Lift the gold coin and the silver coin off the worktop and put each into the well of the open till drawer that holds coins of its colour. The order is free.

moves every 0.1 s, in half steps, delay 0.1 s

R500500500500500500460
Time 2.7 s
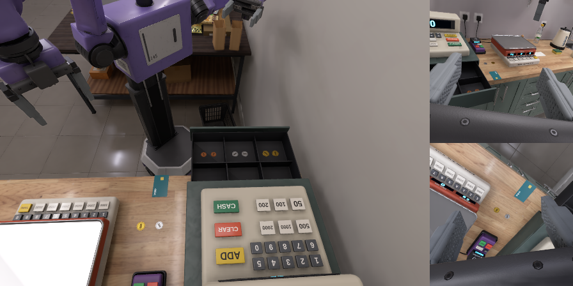C555 R423583331500600500567500574094e420532414 L524578436456507410410497544094e535604562

R504510495499492502460
R510524488497478503460
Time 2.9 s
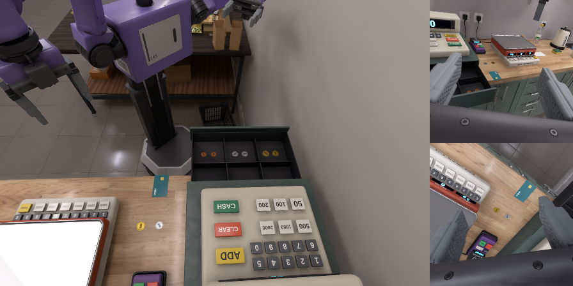C555 R423583331500600500567500574073e420532414 L524578436456507410410497544094e535604562

R518538479496464505486
R522546474495456506500
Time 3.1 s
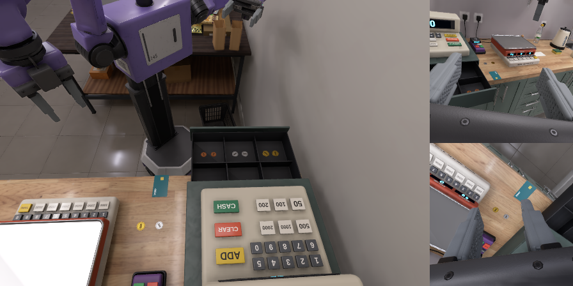C555 R423585330499600499563501578044e420532414 L524578436456507410410497544094e535604562

R525550471495452506500
R526552470495450506500
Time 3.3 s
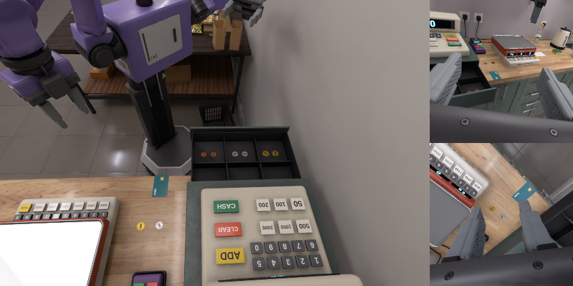C555 R425589327498600498553503585044e420532413 L525578436456507410410497544094e535604562

R526554470495450506500
R526554470495448506500
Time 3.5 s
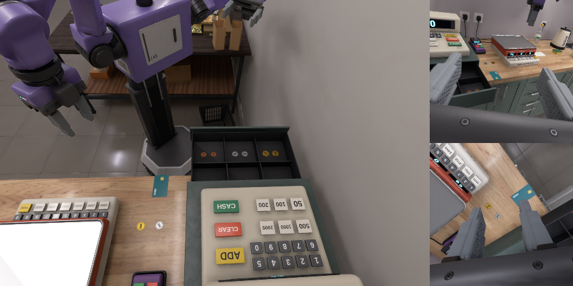C555 R427593325496600496541505591044e420532411 L525578436456507410410497544094e535604562

R527554468493448508500
R527554468493448508500
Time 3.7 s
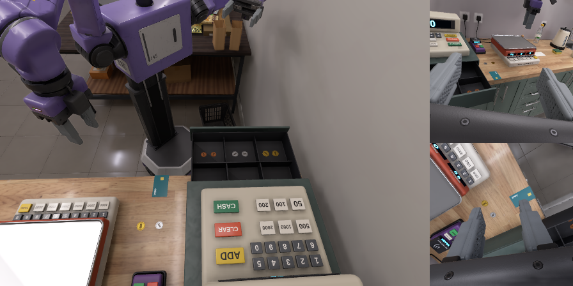C555 R429597323495600494527507596044e420533409 L525578436456507410410497544094e535604562

R529552469493450508500
R529552469495450506500e473502461
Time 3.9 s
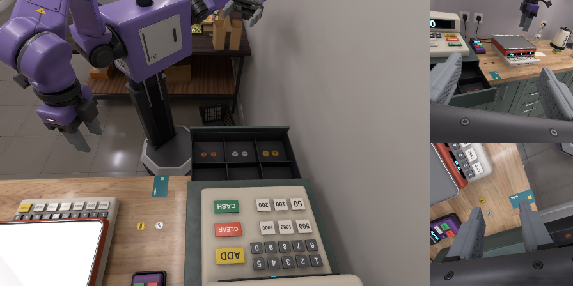C555 R432601320494599492513509599044e419533407 L525578436456507410410497544094e535604562

R529552469495450506500e457502455
R529552469495450506500e458504451
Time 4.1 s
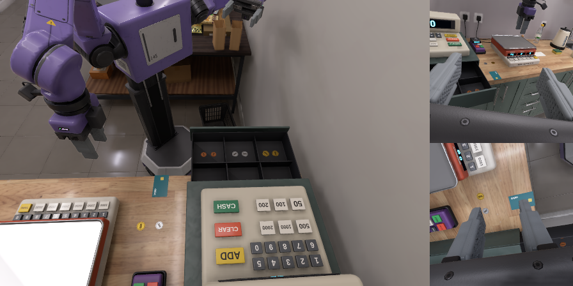C555 R434606318493599490500510599044e419533404 L525578436456507410410497544094e535604562

R530552468495448506500e462508452
R532552469495448506500e468510451
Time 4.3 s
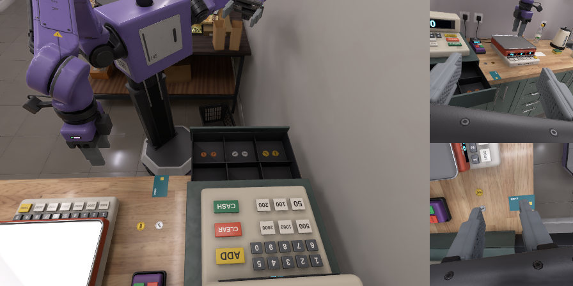C555 R436610315493599488486511598044e415533400 L524578436456507410410497544094e535604562

R532550469493448508500e477512454
R530550471492448506500e485514459
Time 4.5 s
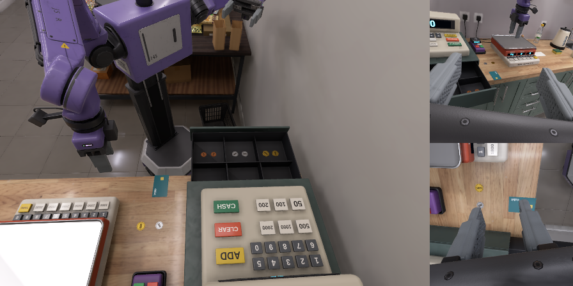C555 R438614313493599486472512595044e412534396 L524578436456507410410497544094e535604562

R528548471493448505500
R525548474495448506500
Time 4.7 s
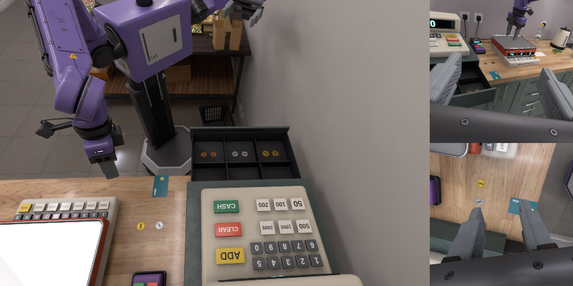C555 R441618310493598483458513590044e411535392 L525578436456507410410497544094e535604562

R525546474495450506500
R525544474493450508500
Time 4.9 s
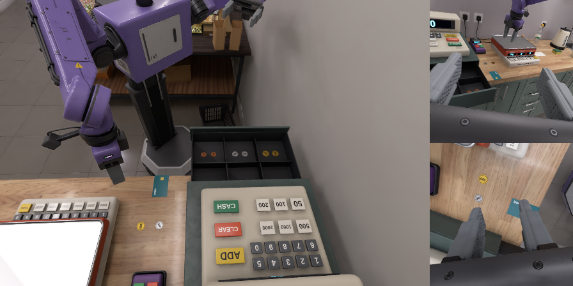C555 R443622308494598481446513583044e410537389 L525578436456507410410497544094e535604562

R526544475495450506500
R525542477495448506500
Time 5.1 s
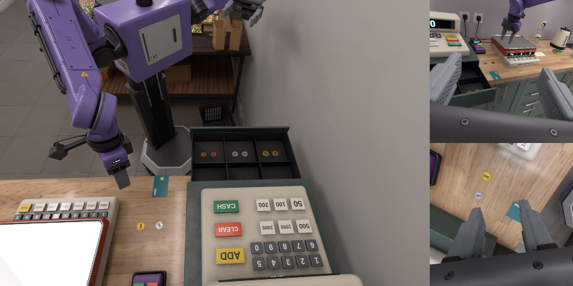C555 R445625306495597478435513575044e410538387 L524578436456507410410497544094e535604562

R524542478495448506500
R523540480495448506500
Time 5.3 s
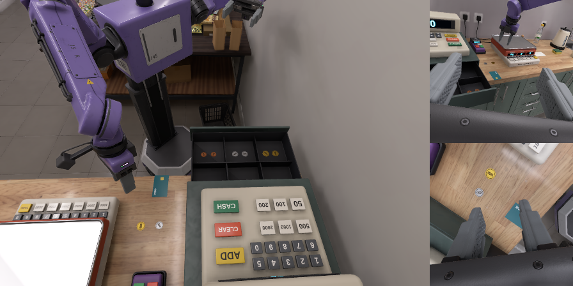C555 R447628304496597477425513565044e410540384 L525578436456507410410497544094e535604562

R523538480493448508500
R523538480495450506500e498518472
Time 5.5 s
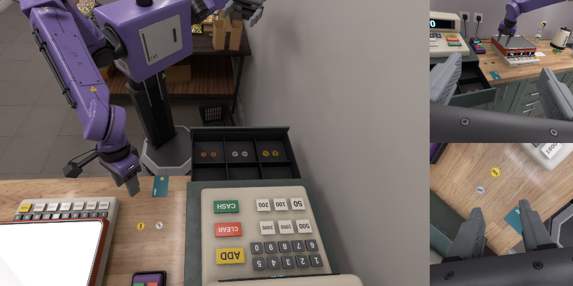C555 R449632303498597475416512553044e409541381 L524578436456507410410497544094e535604562

R524544478495450506500
R526554475495454506500
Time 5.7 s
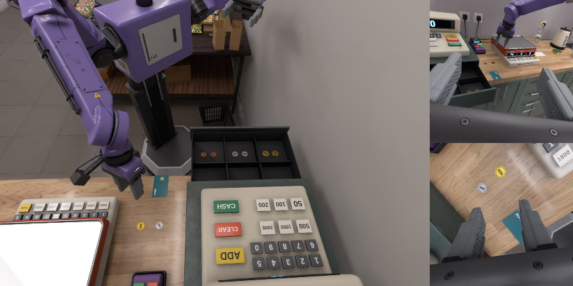C555 R450635301500596473409511541044e409543379 L524578436456507410410497544094e535604562

R529564469493454505500
R533576465493454505500
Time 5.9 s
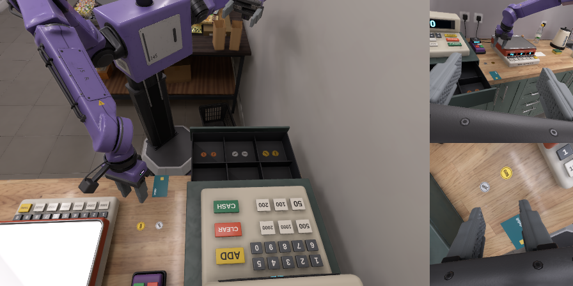C555 R452639299501596472405510529044e410545376 L525578436456507410410497544094e535604562

R534582463495452506500
R534584463495450506500
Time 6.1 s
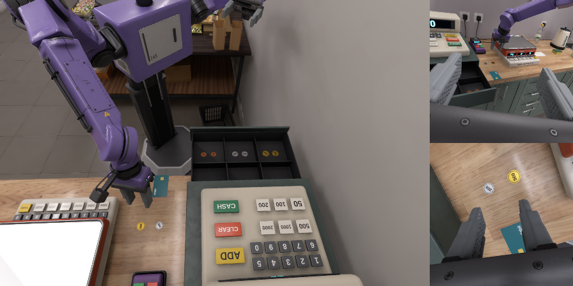C555 R455645297504596471402509517044e410548372 L525578436456507410410497544094e535604562

R531582464495448506500
R529580467495448506500
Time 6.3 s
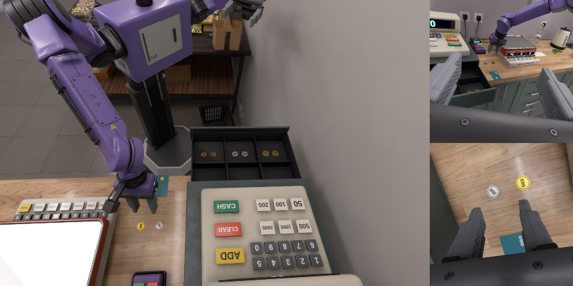C555 R458651294506595471400507503044e412553367 L525578436456507410410497544094e535604562

R526576470495448506500
R525574471493448505500e510560461
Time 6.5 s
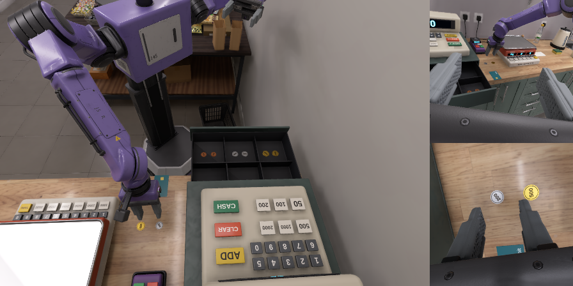C555 R460658291508595471401505489044e412558363 L525578436456507410410497544094e535604562

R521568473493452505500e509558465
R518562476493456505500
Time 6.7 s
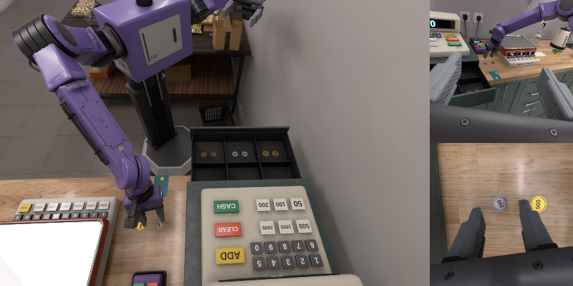C555 R462664289511595471403503475044e412563360 L524578436456507410410497544094e535604562

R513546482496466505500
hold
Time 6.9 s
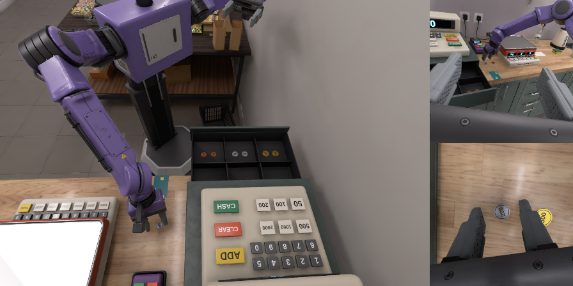C555 R463668287513595470407501463044e413567357 L525578436456507410410497544094e535604562

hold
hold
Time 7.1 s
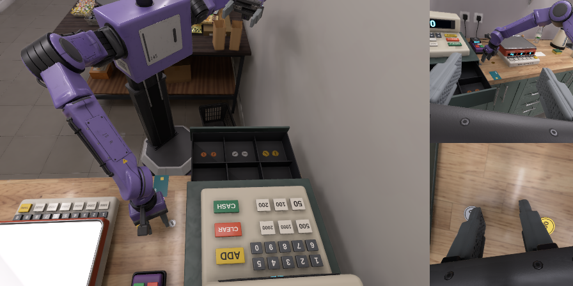C555 R464671286514595471409500458044e413570356 L525578436456507410410497544094e535604562

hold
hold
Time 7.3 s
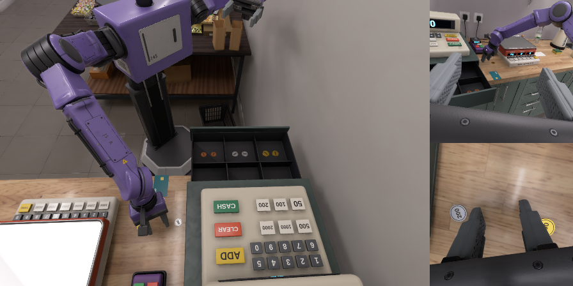C555 R464671286514595471409500458044e413570355 L524578436456507410410497544094e535604562

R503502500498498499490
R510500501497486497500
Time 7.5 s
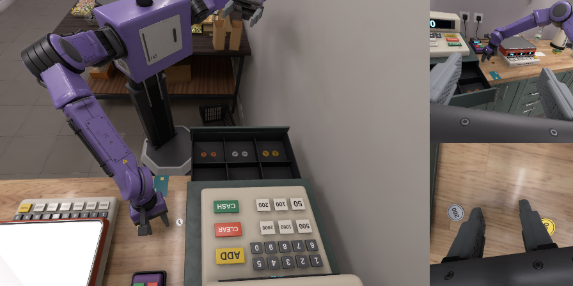C555 R464671286514595471409500457044e413570355 L525578436456507410410497544094e535604562

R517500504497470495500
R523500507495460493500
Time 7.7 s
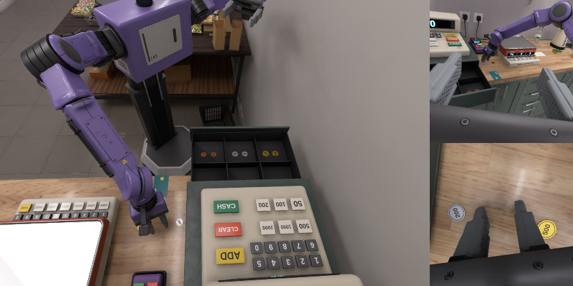C555 R465671286515594470411500454034e413571355 L525578436456507410410497544094e535604562

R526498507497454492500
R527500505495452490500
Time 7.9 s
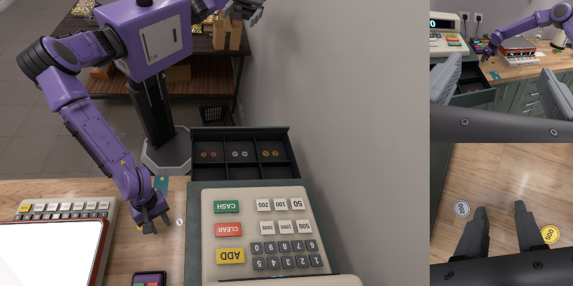C555 R467671286520594471417501445034e410572354 L525578436456507410410497544094e535604562

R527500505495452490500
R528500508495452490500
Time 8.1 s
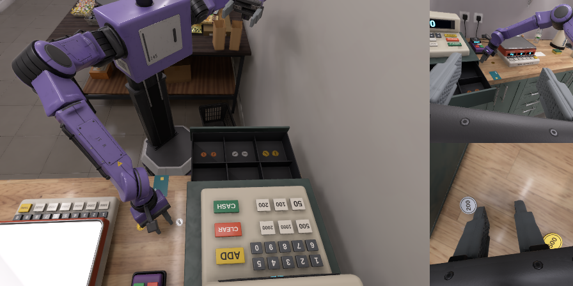C555 R469671287526593474425502434034e407573353 L525578436456507410410497544094e535604562

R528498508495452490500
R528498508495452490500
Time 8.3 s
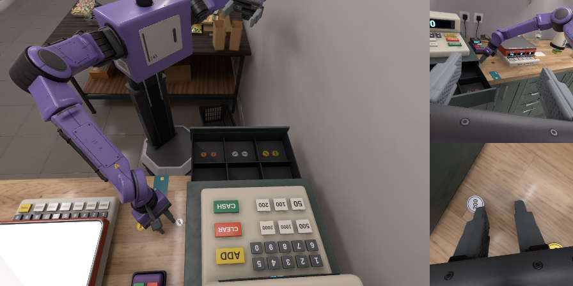C555 R471671288532592476434503425034e404576352 L525578436456507410410497544094e535604562

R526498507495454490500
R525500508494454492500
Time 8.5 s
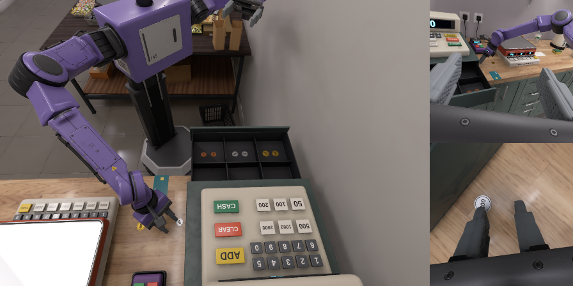C555 R473671288537591479445504417034e401579351 L525578436456507410410497544094e535604562

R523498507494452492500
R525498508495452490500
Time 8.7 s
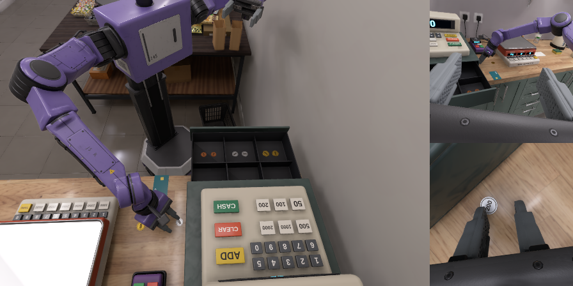C555 R475671289541590483455503411034e399582350 L524578436456507410410497544094e535604562

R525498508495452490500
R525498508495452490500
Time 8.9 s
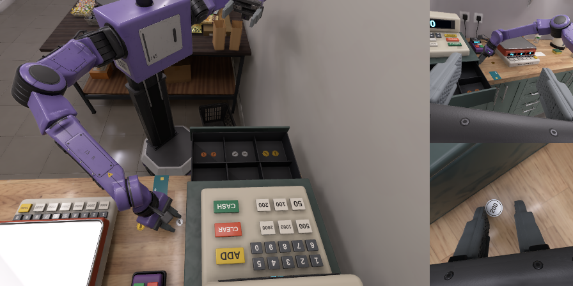C555 R477671289545588487468503405034e398585349 L525578436456507410410497544094e535604562

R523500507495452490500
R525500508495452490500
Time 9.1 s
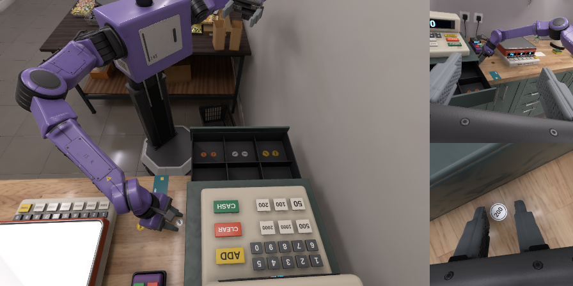C555 R479670290548587492480502402034e398588349 L524578436456507410410497544094e535604562

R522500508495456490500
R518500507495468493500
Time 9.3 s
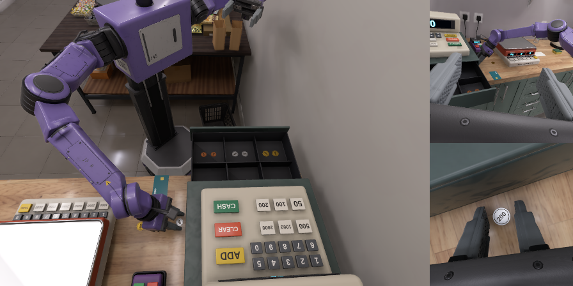C555 R481671290551586498493501400034e399591348 L524578436456507410410497544094e535604562

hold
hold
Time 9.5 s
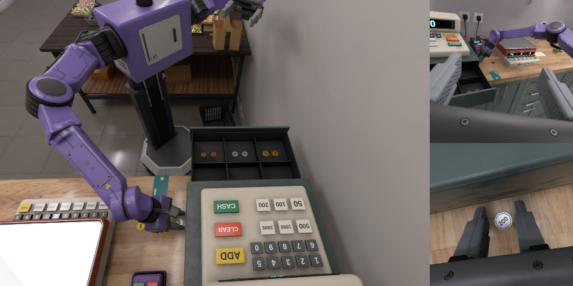C555 R482671291553585501502500400034e400593348 L525578436456507410410497544094e535604562

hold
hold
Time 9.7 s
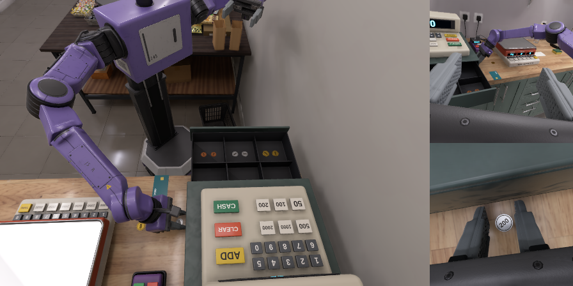C555 R483670291553585502504500400034e400593348 L525578436456507410410497544094e535604562

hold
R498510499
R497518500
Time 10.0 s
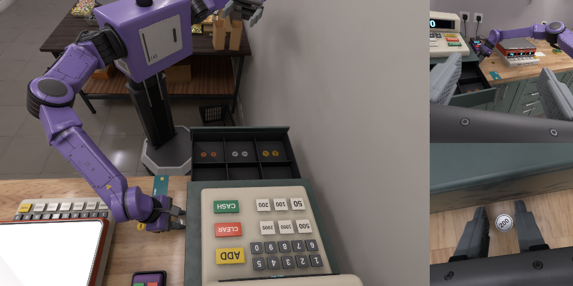C555 R483671291553585502504500400034e400593348 L525578436456507410410497544094e535604562

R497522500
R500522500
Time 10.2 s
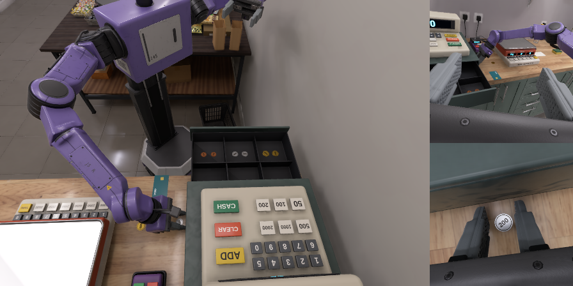C555 R483672291553585502504500400034e400594347 L525578436456507410410497544094e535604562

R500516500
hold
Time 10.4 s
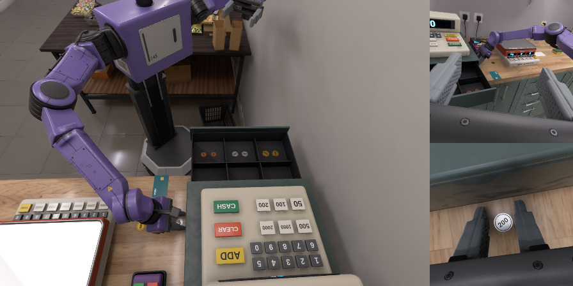C555 R483674291553585502504500400034e401595347 L524578436456507410410497544094e535604562

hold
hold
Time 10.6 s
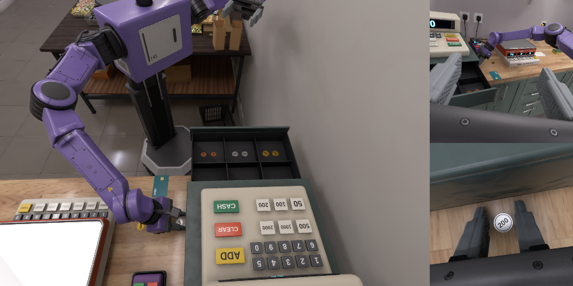C555 R483674291553585502504500400033e401595347 L524578436456507410410497544094e535604562

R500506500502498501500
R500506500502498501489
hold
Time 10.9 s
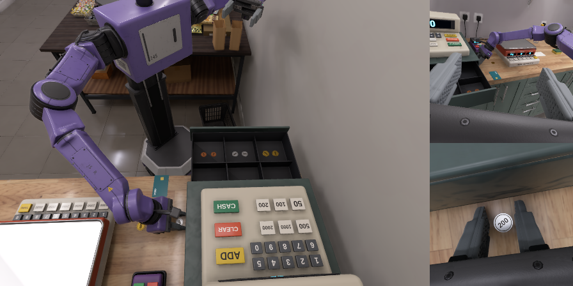C555 R483674291553585502504500400034e401595347 L524578436456507410410497544094e535604562

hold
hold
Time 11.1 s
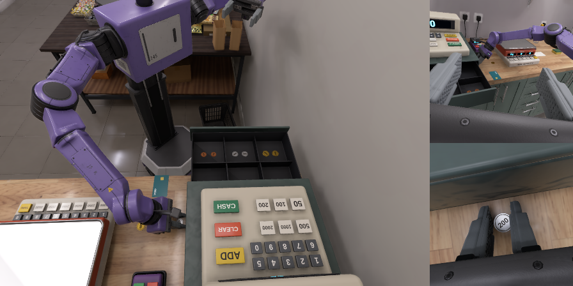C555 R483674291553585502505500400024e401596347 L524578436456507410410497544094e535604562

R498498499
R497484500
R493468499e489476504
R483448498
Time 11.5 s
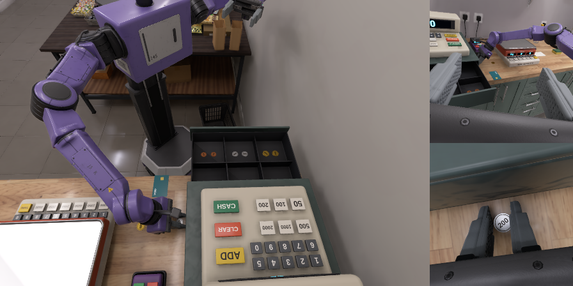C555 R482674291553585503505500400024e401595347 L525578436456507410410497544094e535604562

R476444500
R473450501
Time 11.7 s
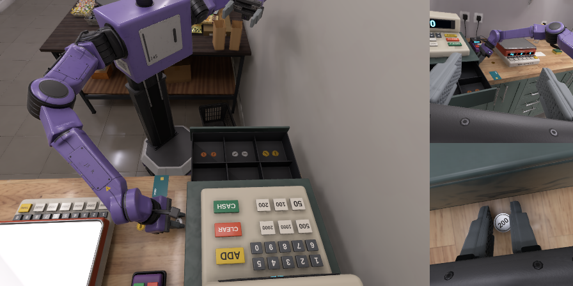C555 R482670291553585503505500400024e400593348 L525578436456507410410497544094e535604562

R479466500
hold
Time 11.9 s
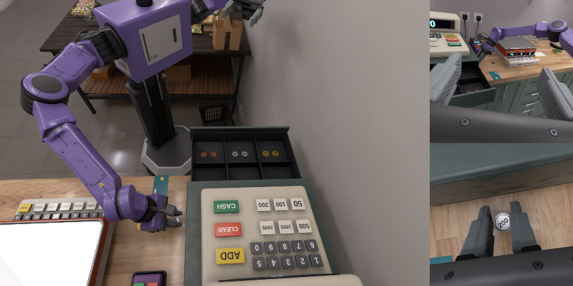C555 R479666291553585502505500400024e397591348 L524578436456507410410497544094e535604562

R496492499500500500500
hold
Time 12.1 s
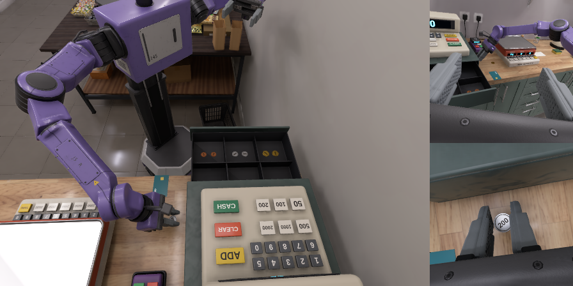C555 R478664291553585502505500400024e396590348 L524578436456507410410497544094e535604562

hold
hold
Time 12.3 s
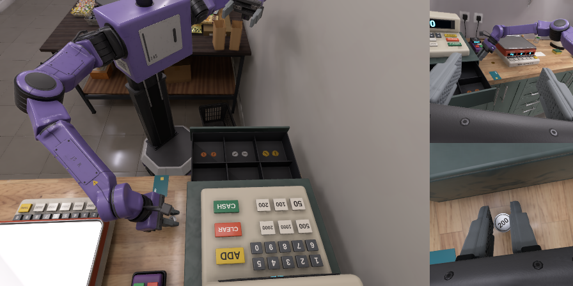C555 R478664291553585502505500400024e396590348 L525578436456507410410497544094e535604562

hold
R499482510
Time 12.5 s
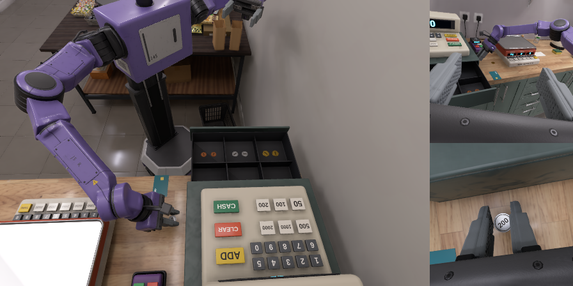C555 R478663291553585502505500400024e396590348 L525578436456507410410497544094e535604562

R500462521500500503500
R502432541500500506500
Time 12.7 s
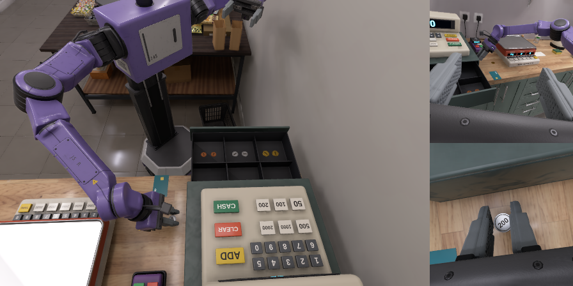C555 R478662291553585502505500400024e395589348 L525578436456507410410497544094e535604562

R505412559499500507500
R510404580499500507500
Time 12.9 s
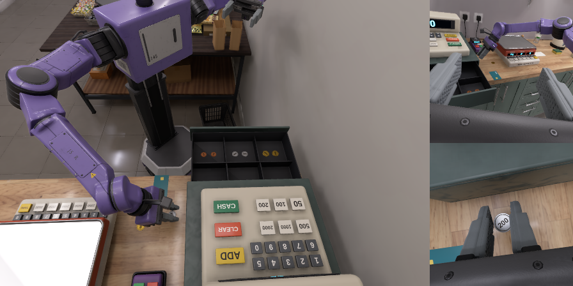C555 R478657294552586502504500400024e393587349 L525578436456507410410497544094e535604562

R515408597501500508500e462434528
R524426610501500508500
